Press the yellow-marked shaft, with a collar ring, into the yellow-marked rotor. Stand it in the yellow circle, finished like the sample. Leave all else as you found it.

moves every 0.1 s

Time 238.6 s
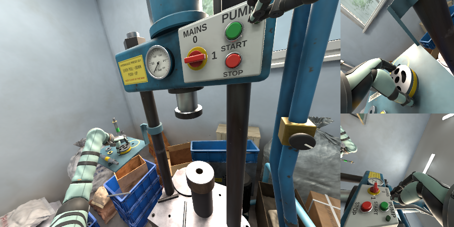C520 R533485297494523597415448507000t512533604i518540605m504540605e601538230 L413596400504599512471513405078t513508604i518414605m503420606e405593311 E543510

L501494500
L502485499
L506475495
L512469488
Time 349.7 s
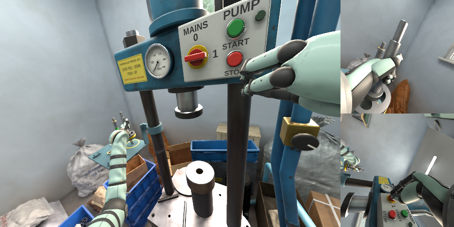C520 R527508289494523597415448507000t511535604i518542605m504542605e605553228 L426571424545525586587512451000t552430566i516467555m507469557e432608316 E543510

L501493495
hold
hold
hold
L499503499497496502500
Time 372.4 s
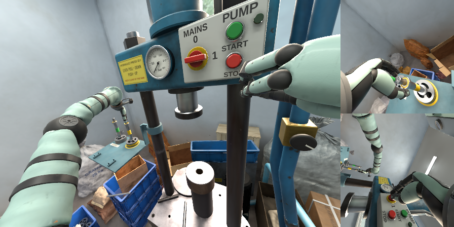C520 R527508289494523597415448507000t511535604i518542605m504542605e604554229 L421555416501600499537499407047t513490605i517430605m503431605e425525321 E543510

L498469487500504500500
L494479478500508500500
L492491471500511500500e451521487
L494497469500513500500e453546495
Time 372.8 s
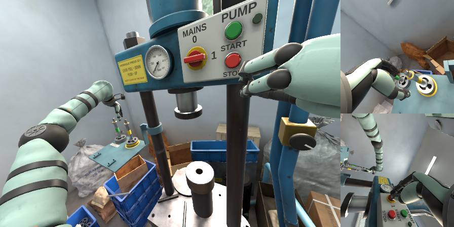C520 R527508289494523597415448507000t511535604i518542605m504542605e604554229 L419548407501600499524499403049t513492605i517430605m503430605e413527317 E543510

L495497463500516500500e465563503
L492495453500520500500
L489494449500521501500
L487494451499520501500
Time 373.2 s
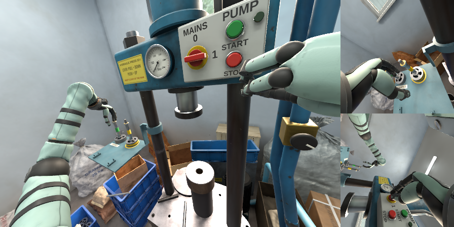C520 R527508289494523597415448507000t511535604i518542605m504542605e604554228 L415546388500600501496501400049t513492605i517429605m503430605e400554316 E543510

L489495460499516501500
L493496472499511501500
L497497483498507500500
L499498493
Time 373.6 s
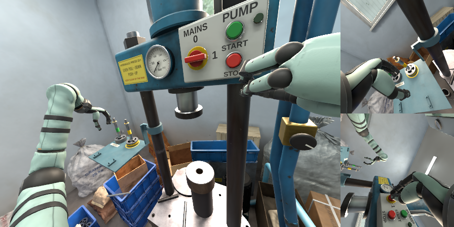C520 R527508289494523597415448507000t511535604i518542605m504542605e605554229 L413545378500600500481500402049t513492605i517429605m503430605e397560313 E543510

hold
hold
hold
hold
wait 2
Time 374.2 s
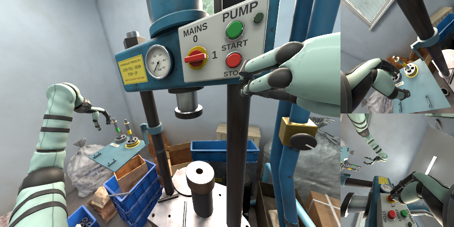C520 R527508289494523597415448507000t511535604i518542605m504542605e604554229 L412545378500600500481500402049t513492605i517429605m503430605e397559313 E543510

L501498499
hold
L500498498
hold
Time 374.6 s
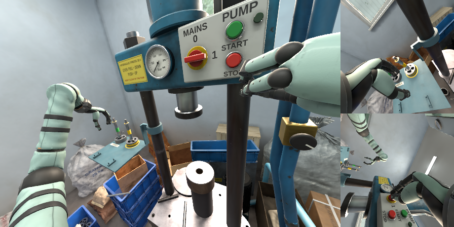C520 R527508289494523597415448507000t511535604i518542605m504542605e604554229 L412545378500600500481500402049t513492605i517429605m503430605e397559313 E543510

hold
hold
hold
hold
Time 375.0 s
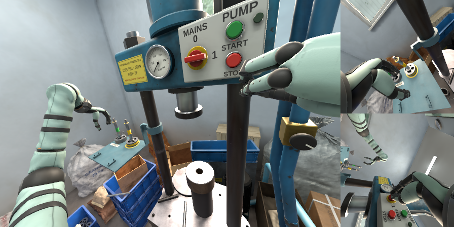C520 R527508289494523597415448507000t511535604i518542605m504542605e604554229 L412545378500600500481500402049t513492605i517429605m503430605e397559313 E543510

hold
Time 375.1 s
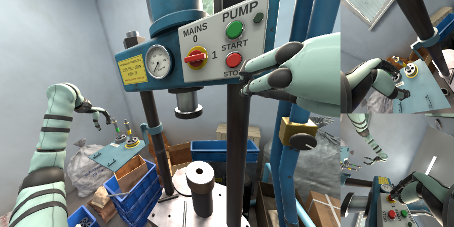C520 R527508289494523597415448507000t511535604i518542605m504542605e604554229 L412545378500600500481500402049t513492605i517429605m503430605e397559313 E543510

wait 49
Rt500503499
hold
hold
hold
hold
hold
hold
hold
hold
hold
hold
hold
hold
hold
hold
hold
hold
hold
hold
hold
Rt500502499
hold
hold
hold
hold
hold
hold
hold
hold
hold
hold
hold
hold
hold
hold
hold
hold
hold
hold
hold
hold
hold
hold
hold
hold
hold
hold
hold
hold
hold
hold
hold
hold
hold
hold
hold
hold
hold
hold
hold
hold
hold
Rt500503499
hold
hold
hold
hold
hold
hold
Ri499497499
hold
hold
hold
hold
hold
Ri500498499
hold
hold
hold
hold
hold
hold
Rt500502499
done
